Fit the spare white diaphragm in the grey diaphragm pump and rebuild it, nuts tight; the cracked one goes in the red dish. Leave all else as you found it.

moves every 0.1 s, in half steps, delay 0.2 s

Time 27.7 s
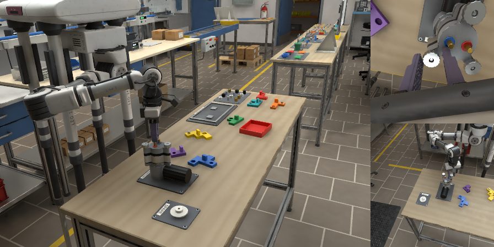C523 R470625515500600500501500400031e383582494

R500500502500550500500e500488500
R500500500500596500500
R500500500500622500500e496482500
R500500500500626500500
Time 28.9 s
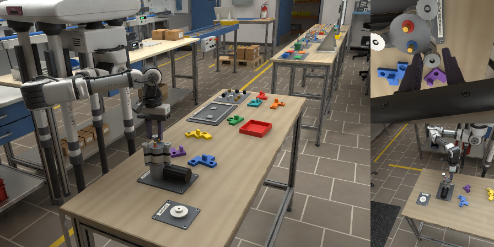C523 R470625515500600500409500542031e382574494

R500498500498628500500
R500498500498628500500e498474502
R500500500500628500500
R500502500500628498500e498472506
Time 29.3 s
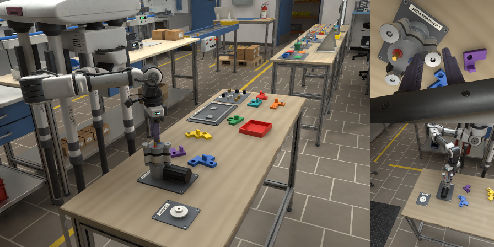C523 R470625515500600500476500597031e382569494

R500502500498628498500
R500500500498628500500
R500498500500628500500e502470506
R500500500500628498500
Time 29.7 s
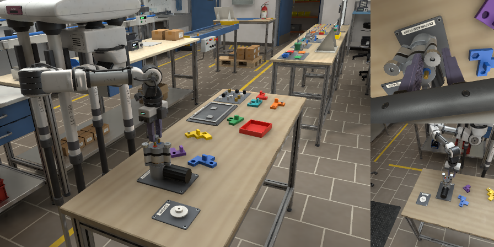C523 R470625515500600500569500572031e381563495

R500500500498628498500e498466508
R500500502500628500500
R500498500500628500500e504464508
R500500500500620498489
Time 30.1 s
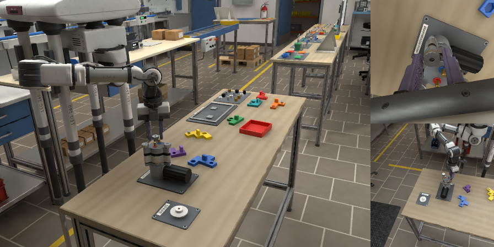C523 R470625515500600500600500502031e381558497

R500500500498578500500
R500500500500532500500
R500500500500506500500
hold
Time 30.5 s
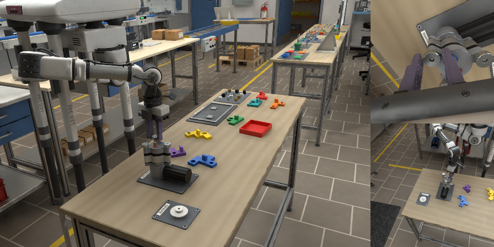C523 R470625515500600500579500438031e382552498

hold
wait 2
R502500500500450500500e498512496
R502500500500400500500
R502500500502374500500e496532492
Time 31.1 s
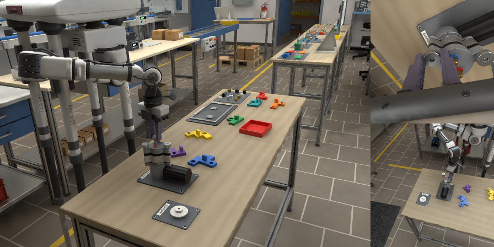C523 R470625515500600500578500438024e382552498

R500500500502372500500
R500500500502370500500e498530494
R500500500500372500500
R500500500500372500500
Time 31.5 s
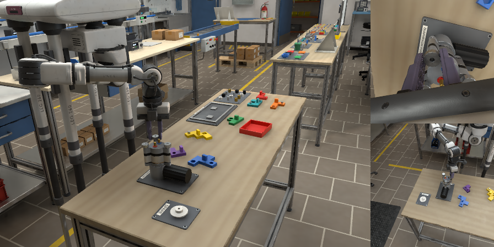C523 R470625515500600500600500510024e381558497

R500500500502372500500e502526496
R500500500502372502500
R500500500500372502500
R500500498500372500500e502526496
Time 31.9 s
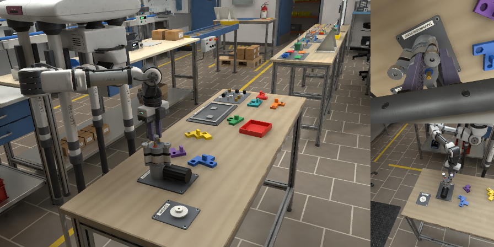C523 R470625515500600500554500584024e381564495

R500500498502372500500
R500500498502372500500
R500500498500372500500e502524498
R500500498500372500500
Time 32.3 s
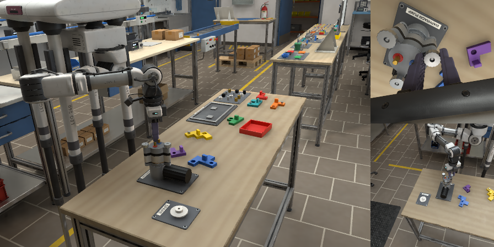C523 R470625515500600500468500595024e382569494

R500500498500372502500e504518496
R500500498500372502500
R500500498500372500500
R500500498502372500500e502516498
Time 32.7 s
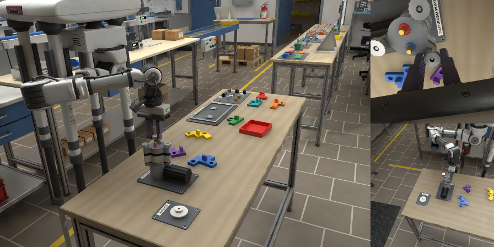C523 R470625515500600500403500523024e382575494

R500500498502372500500
R500500498500372500500
R502500498500372500500
R502500498500372500500
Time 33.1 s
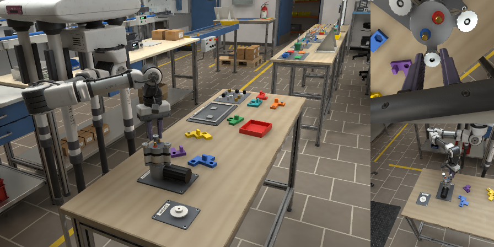C523 R470625515500600500415500447024e383578494

R502500498500380500510
R500500498500422500507e492456502
R500500498500468500500
R500500498500494500500
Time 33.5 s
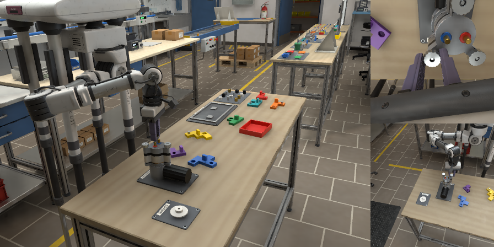C523 R470625515500600500495500400024e383581493

R502502502502508500500
R500500500500550500500
R500500500498596500500e498484500
R500500500498622498500e496472504
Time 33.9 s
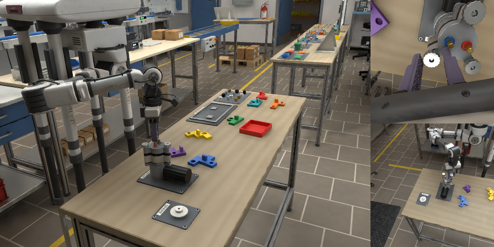C523 R470625515500600500499500400031e382577494

R500500500498628498500
R500498500500628500500
R500498500500628500500e502474502
R500500500500628500500
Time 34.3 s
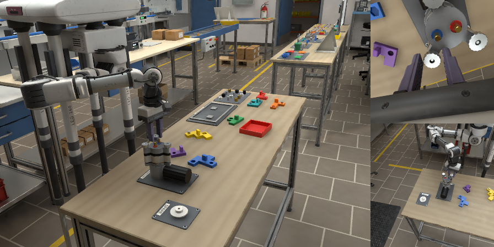C523 R470625515500600499431500428031e382573494

R500500500498628500500e498474502
R500500500498628500500
R500500500498628500500e500468504
R500502502500628498500
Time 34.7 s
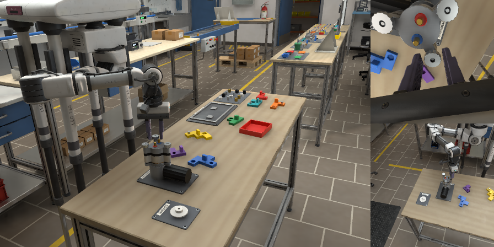C523 R470625515500600500400500509031e382568494

R500500500500628498500e496468508
R500500500500628500500
R500498498498628500500
R500500500498628500500e500470506
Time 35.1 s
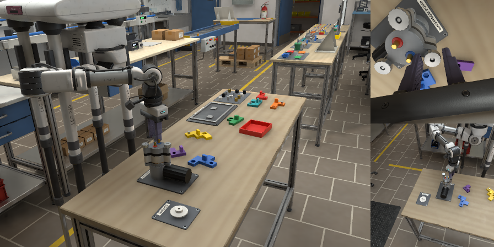C523 R470625515500600500445500584031e381563495

R500500500500628500500
R500500502500628500500e502464508
R500500500498628498500
R500500500498628500500e502460510
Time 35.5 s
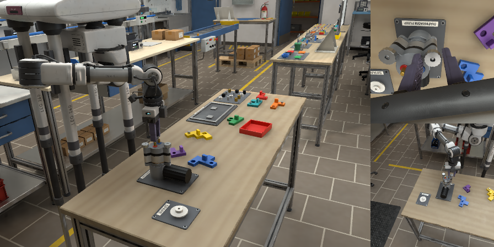C523 R470625515500600500532500595031e382557497

R500500500500628498500
R500500500500628498500e498500502
R500500500500628500500
R500500500500628500500
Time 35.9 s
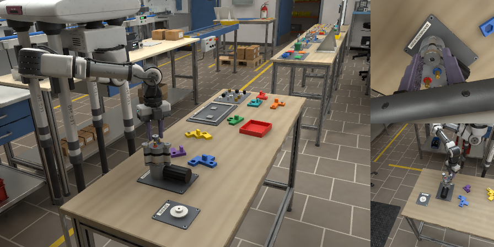C523 R470625515500600500594500534031e382549499

R500500500498620500489e500502498
R500500500498578500500
R500500500500532500500
hold
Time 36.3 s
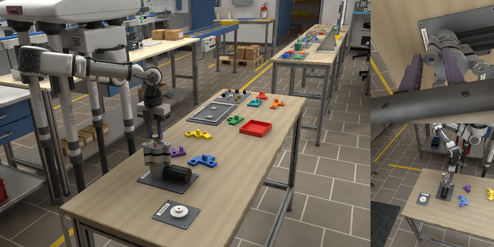C523 R470625515500600500586500449031e382549499

hold
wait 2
R502500500500500498495
hold
hold
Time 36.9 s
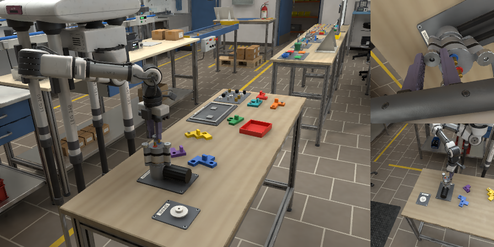C523 R470625515500600500578500438025e382550498

R502500500500450500500
R502500500500400500500
R502500500500374500500
R502500500502372500500e498536492
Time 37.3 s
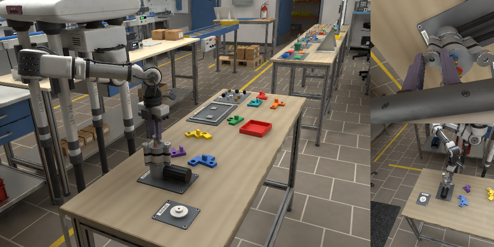C523 R470625515500600500584500446024e382552498

R500500500502370500500
R500500500502370500500e498532494
R500500500500372500500
R500500500500372500500
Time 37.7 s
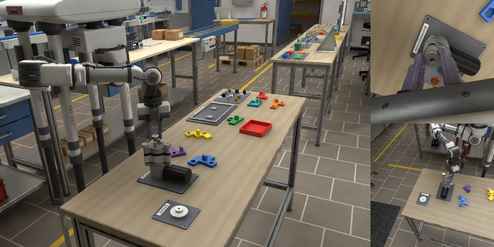C523 R470625515500600500591500542024e381561496

R500500500502372502500e502526494
R500500500502372502500
R500500500500372500500e502520498
R500500500500372500500
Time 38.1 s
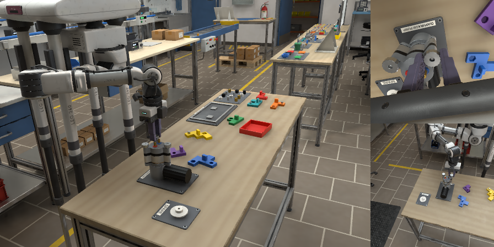C523 R470625515500600500534500594024e381566495

R500500498502372500500
R500500498502372502500e504522496
R500500498500372500500
R500500498500372500500
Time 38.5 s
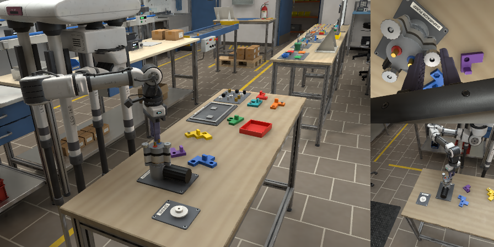C523 R470625515500600500448500585025e382571494

R500500498500372500500e500522498
R500500498500372500500
R500500498500372500500e502512498
R500500498500372502500
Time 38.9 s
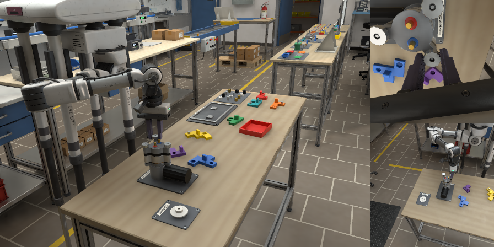C523 R470625515500600500401500512024e382576494

R500500498500372502500e500510498
R502500498502372500500e500478502
R502500498502372500500
R502500498500380500510e500496500
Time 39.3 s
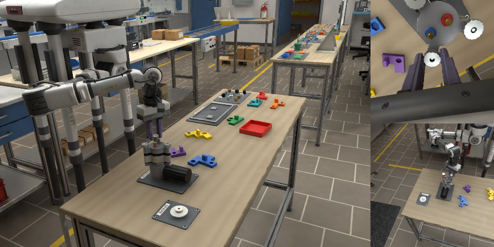C523 R470625515500600500429500430024e383579494

R502500498500422500506
R502500498500468500500
hold
R500500500500508500500
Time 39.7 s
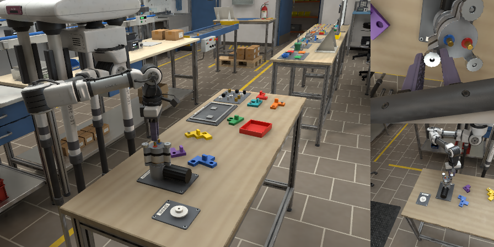C523 R470625515500600500498500400024e382577494

R500500500500550500500
R500500500500596500500e498480502
R500500500498622500500
R500500502498628500500
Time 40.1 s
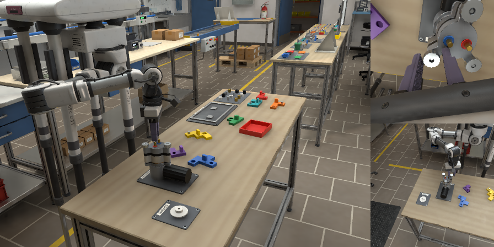C523 R470625515500600500488500401031e383577494

R500498502498628498500e496480502
R500500500500628498500e496474504
R500500500500628500500
R500502500500628500500e500474504
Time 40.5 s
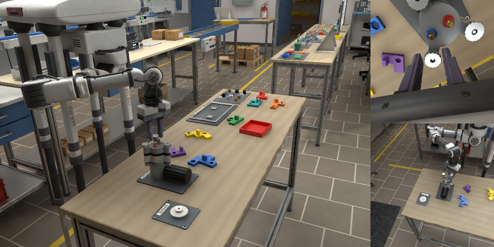C523 R470624515500600500416500446031e382572494

R500500500498628500500
R498500500498628500500
R500498500498628500500e498474502
R500500500500628500500e498470504
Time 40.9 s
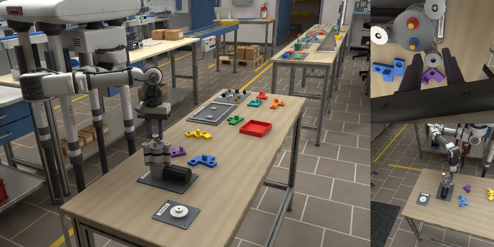C523 R470625515500600500405500532031e382567495

R500500500500628500500
R500500500498628498500e498468508
R500500500498628498500
R500500500500628500500e500466508
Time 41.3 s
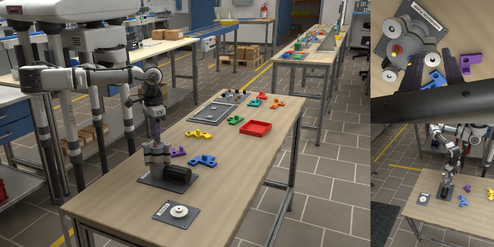C523 R470625515499600500466500594031e382562495

R500500500500628500500
R500500500500628500500e502460510
R500500500498628498500
R500500500498628498500
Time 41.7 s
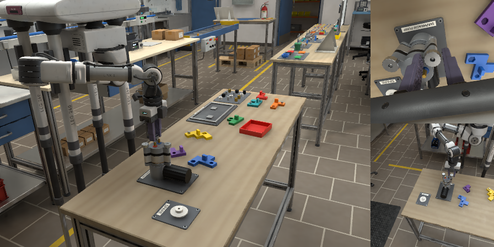C523 R470625515500600500552500585031e382555497

R500500500500628500500e500502500
R500500500500628500500
R502500500500628498500e500504500
R500498500498620500489e498506498
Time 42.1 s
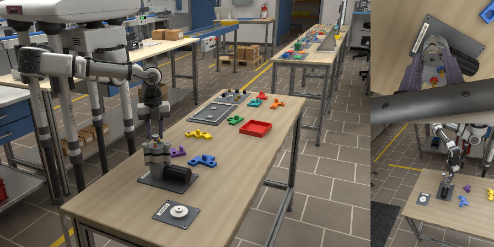C523 R470625515500600500599500512031e382550499

R500498500500578500500
R500500500500532500500
hold
hold
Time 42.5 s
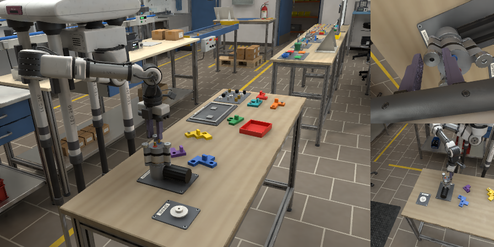C523 R470624515500600500579500439030e382551498

hold
hold
hold
R500500498500452500500
R500500498500402500500
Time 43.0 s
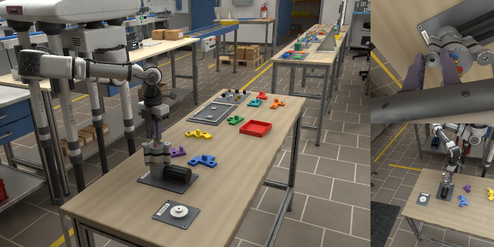C523 R470624515500600500578500437024e382551498

R502500498500376500500e498536490
R502500500500374500500
R502500500502374500500e498532492
R500500498502374500500
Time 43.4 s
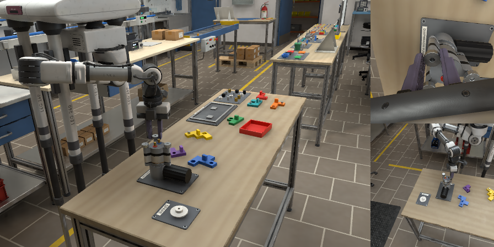C523 R470624515500600500600500497024e382556497

R500500498502374500500e500526496
R500500498500372500500
R500500500500372500500
R500500500500374500500e504526496
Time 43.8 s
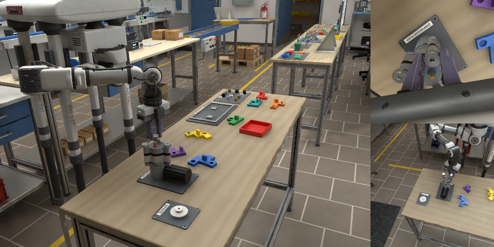C523 R470624515500600501566500575024e381562496

R500500498500374500500
R500500498500374500500
R500500498502374502500e504526494
R500500498502374502500
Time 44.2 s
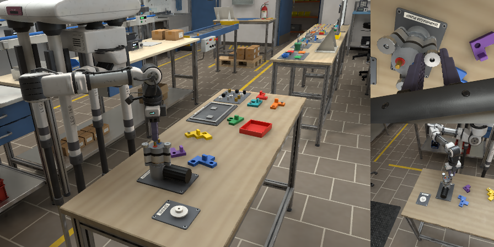C523 R470624515500600500483500599024e381568495

R500500498500374502500e504520496
R500500498500374500500
R500500498502374500500e502516500
R500500498502374500500
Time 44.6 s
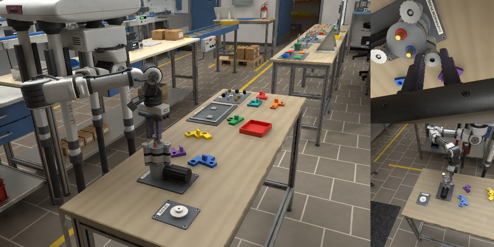C523 R470624515500600500413500550024e382573494

R500500498500374500500e502516498
R500500498500374500500
R500500498500374500500e502506500
R500500500500374500500e498480502
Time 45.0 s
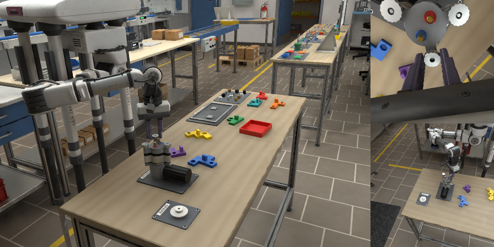C523 R470624515500600500407500464024e382577494

R500500500500374500500e498480502
R500500500500384500500
R500498500500424500500
R500496500500468500500
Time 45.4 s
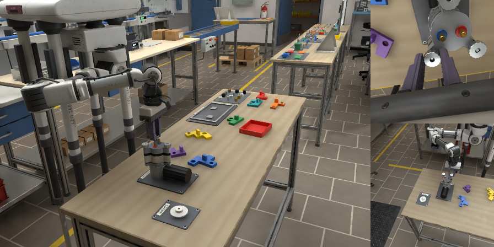C523 R470624515500600500477500403024e382577494

R500496500
hold
hold
R500484500
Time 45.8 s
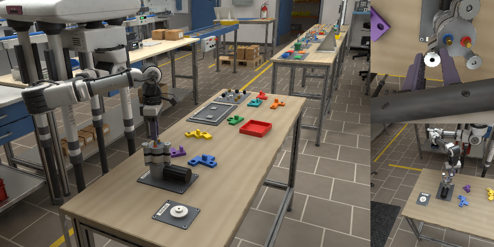C523 R470624515500600500491500400024e382577494

R502466498500502500500e504472500
R508458494500508500500
R516460484500520500500
R537468463500542500500
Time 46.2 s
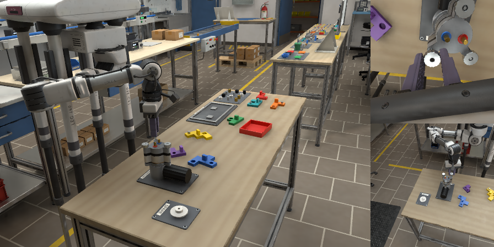C523 R470619515500600499490499401024e383575494

R555482445500564500500
R569496435500582500500e560470481
R571508431500592500500e558472483
R567520433498598500500e558480485
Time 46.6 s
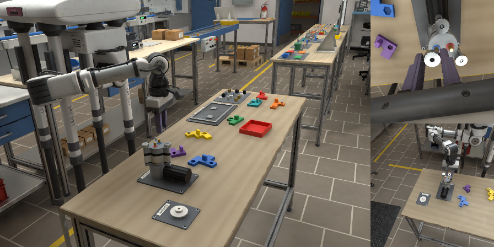C523 R479614506500600500457500410024e389570491

R561530439498598500500e554500485
R559538443498598500500e552504487
R555546447498598500500e550508489
R549556451498598500500e546514491
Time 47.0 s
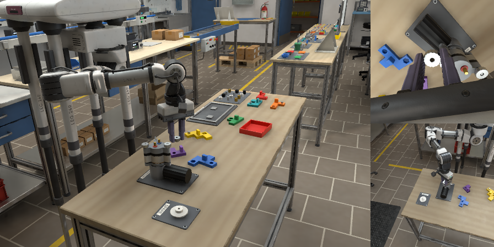C523 R492618493499600501410500457024e401566488

R543562457496598500500e544524491
R539572463498598500500e536528493
R535582467498598498500e532534495
R526592472498594500500
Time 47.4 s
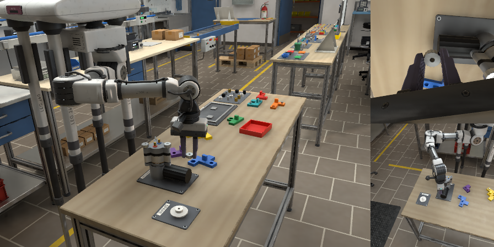C523 R502629484499600500403499525024e411569486

R520594482498588500500
R512588490498572500500
R506574496498554500500
R502550498498532500500e506524502
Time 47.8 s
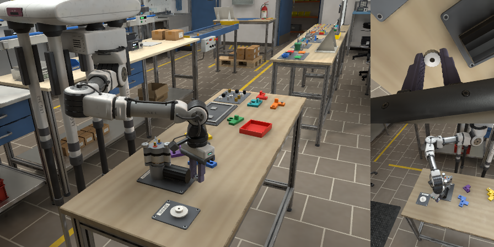C523 R507648478500600500437499578024e417578485

R502532500500514500510e502512502
R500516500500502500508e502500500
R498508500500500500500e496506500
Re496502500
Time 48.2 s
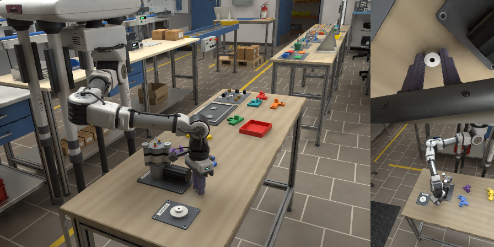C523 R507658478499600500454499589027e419583485

hold
hold
hold
hold
R500482500
